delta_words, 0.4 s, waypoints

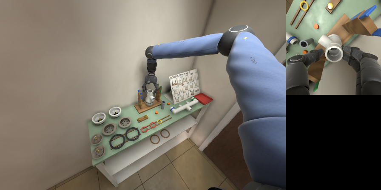R 67 535 730, -1 100 1, -92 -1 38, 58, tips 0 -41 177, 15 40 179, -15 40 178. Base. Head -8 38. Camera 716, 0 62 78, 100 0 0

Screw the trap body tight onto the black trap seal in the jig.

R away 2 ccw 46 open 1i500500500m500500500 B500500500 E501500
